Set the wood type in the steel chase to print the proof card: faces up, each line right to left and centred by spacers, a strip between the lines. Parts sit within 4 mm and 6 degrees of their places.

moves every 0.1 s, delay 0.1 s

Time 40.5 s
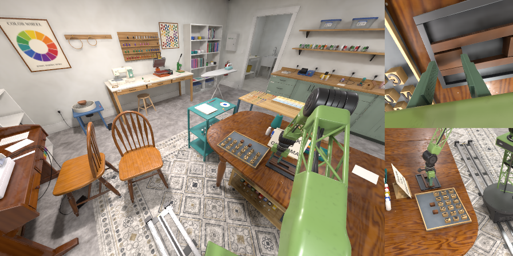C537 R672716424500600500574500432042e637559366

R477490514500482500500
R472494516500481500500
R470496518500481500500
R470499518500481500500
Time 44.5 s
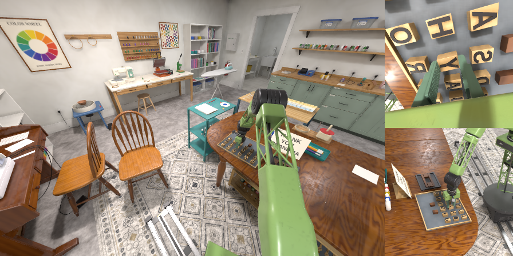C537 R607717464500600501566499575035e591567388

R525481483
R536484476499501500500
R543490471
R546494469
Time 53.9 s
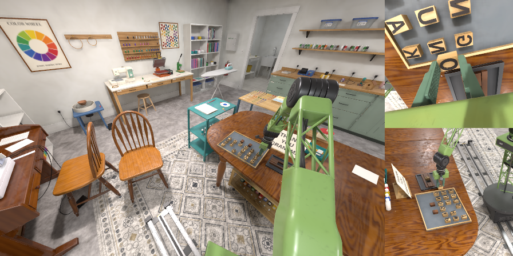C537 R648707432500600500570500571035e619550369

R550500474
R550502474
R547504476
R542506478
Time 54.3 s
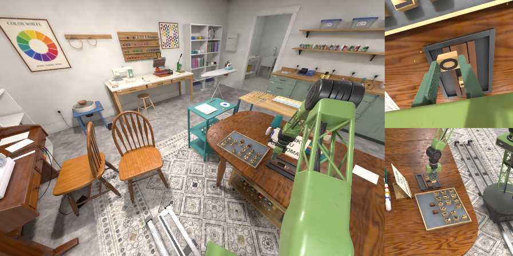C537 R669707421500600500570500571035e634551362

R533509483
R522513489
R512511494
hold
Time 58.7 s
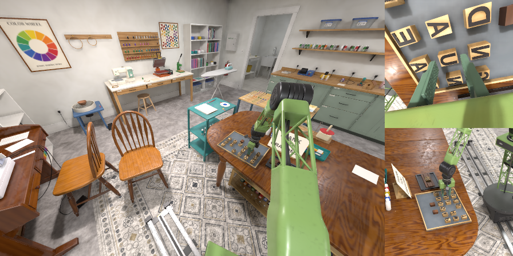C537 R628715443500600500571500570043e606558380

R500507500
R500503500
R500502500
hold
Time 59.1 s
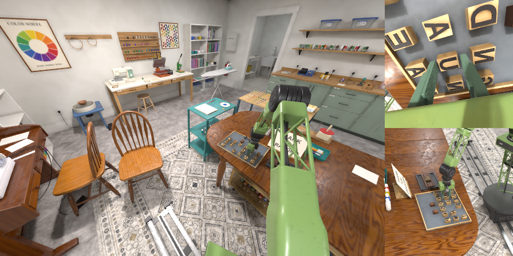C537 R628719443500600500571500570043e606561381

R500500500500500500479
hold
hold
hold
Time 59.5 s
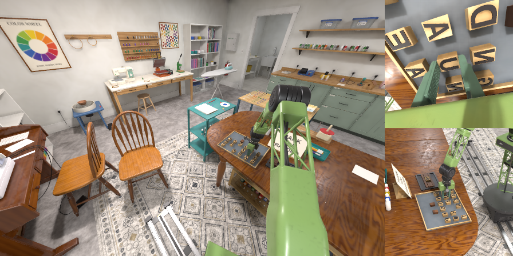C537 R628719443500600500571500570035e606561381

hold
hold
R499497499
R500491499
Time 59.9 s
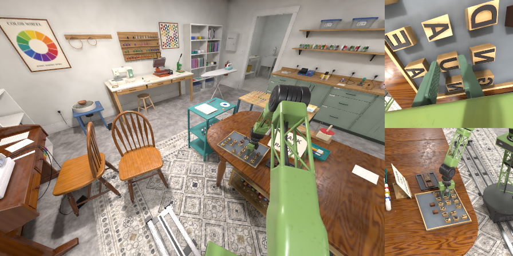C537 R627719443500600500571500570035e606561381

R503484498
R509480496
R519479491
R531482485
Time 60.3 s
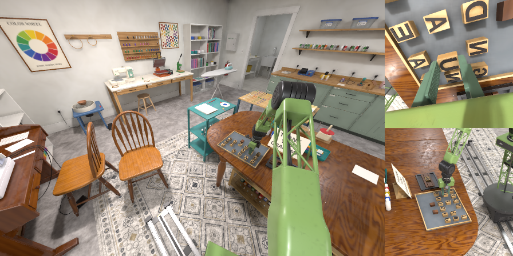C537 R630712442500600500571500570035e607556378

R541488480
R546492477
R547496476
R547498477
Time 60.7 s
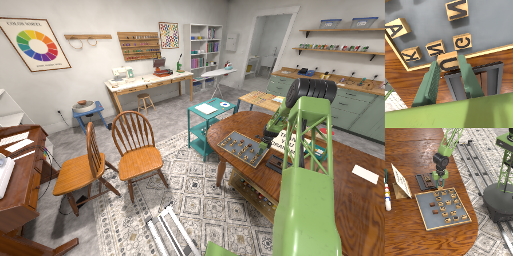C537 R647707433500600500571500570035e617551371

R547501477
R548502477500499500500
R545504478
R540506480
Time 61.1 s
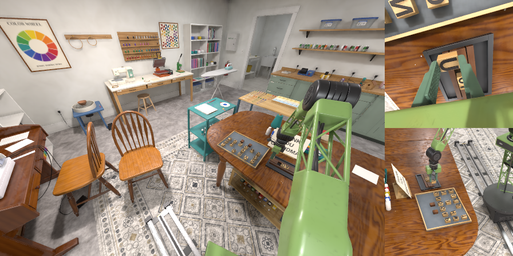C537 R668708423500600500571500571035e631551364

R531509484
R521512490
R511510495
R504505498
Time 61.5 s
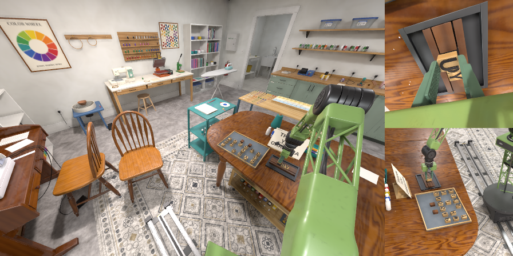C537 R679712417500600500571500571035e641555360

hold
hold
hold
R500503500
R500505501
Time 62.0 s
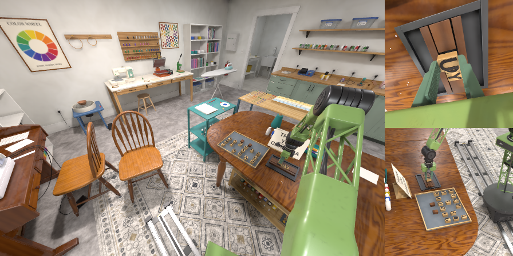C537 R680712417500600500571500571035e642556360

R501506500
R501505499
R501507499
R500509500
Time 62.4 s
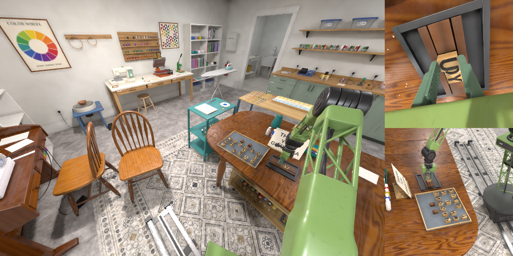C537 R680715417500600500571500571035e642557361

R500509500
R500507500
R500506500
R500504500
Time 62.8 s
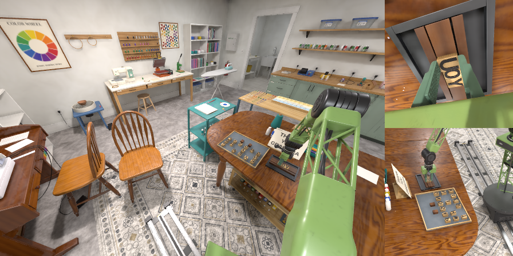C537 R680718417500600500571500571035e643560362

R500502500
hold
hold
R500500500500500500510
R500500500500500500505
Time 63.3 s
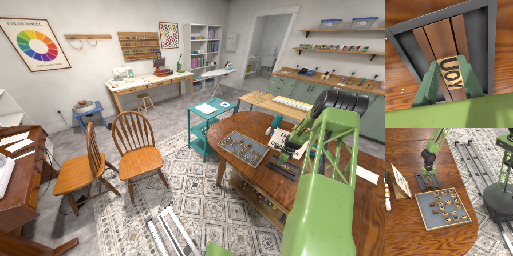C537 R680719417500600500571500571035e643561362

hold
hold
R500497500
R500491500
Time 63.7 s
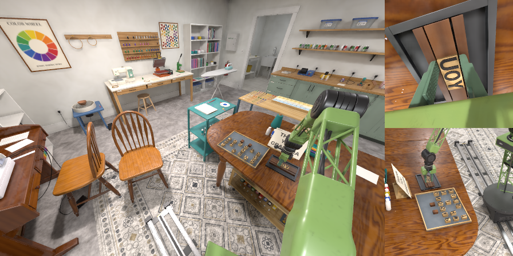C537 R680719417500600500571500571040e643561362

R499486502500503500493
R497486505500508500500
R493488510500513500500
R488490517500516500500
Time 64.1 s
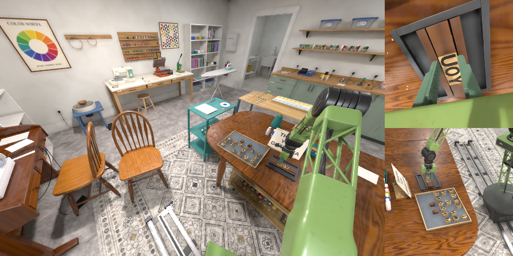C537 R680715418500600500574500567033e642558361

R483493522500518500500
R482497524500519500500
R482498525500519500500
R481499526500519500500
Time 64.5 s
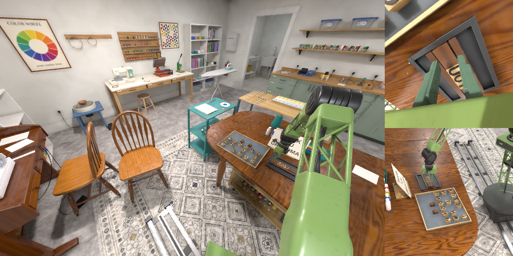C537 R674712426500600500589500546033e636557365

R481500526500519500500
R482500525500519500500
R482500525500518500500
R481500525500518500500
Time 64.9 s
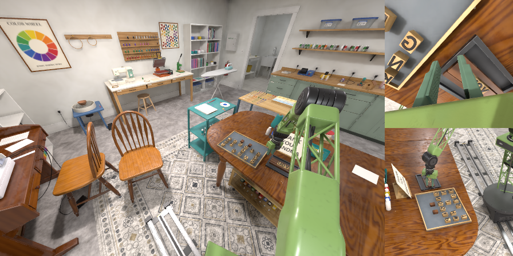C537 R666711437500600500598500519033e630560370

R481501526500519500500
R482500525501519500500
R482500525501518500500
R482500525500518500500
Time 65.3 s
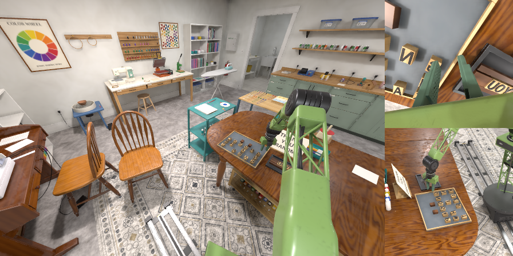C537 R658711448500600500600500491033e623564376

R482501526500519500500
R482500526500519500500
R482500525501519500500
R481501525501518501500
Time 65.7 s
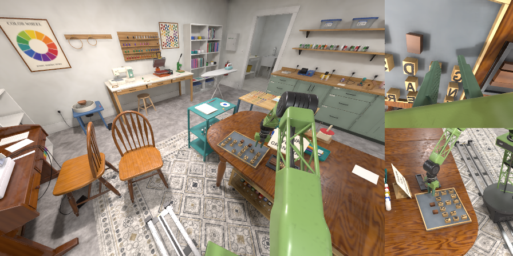C537 R650711459500600500593499464033e617569381

R482503524500518501500
R485505522500519500500
R488507517500517500500
R492508510500514500500
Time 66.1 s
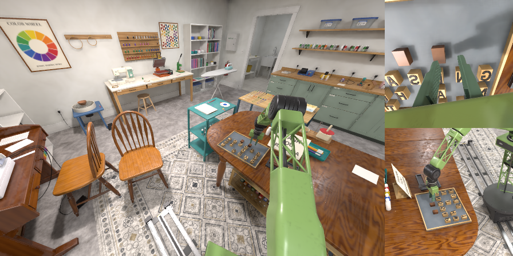C537 R643712469500600500579500439033e612575386

R496508506501509500500
R498504503501504500500
hold
hold
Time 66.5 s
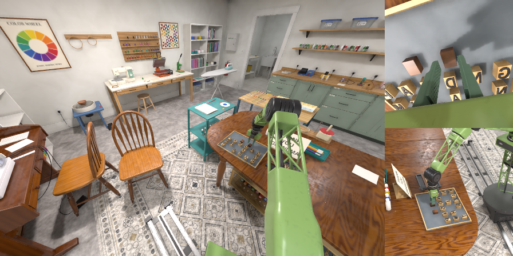C537 R640715472500600500570500428033e611578388

R500506499
R500511499
R500512500
R500509500
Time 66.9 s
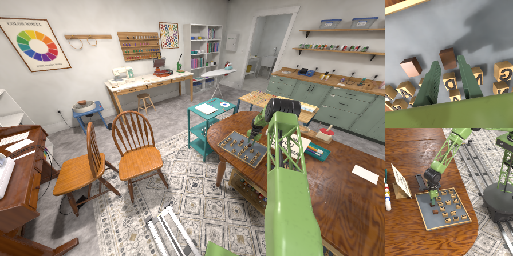C537 R640718472500600500570500428033e611580388

R500506500
R500504500
hold
R500500500500500500479
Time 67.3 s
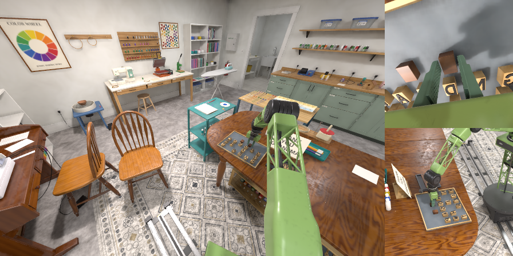C537 R640720472500600500570500428033e611582389

hold
hold
hold
hold
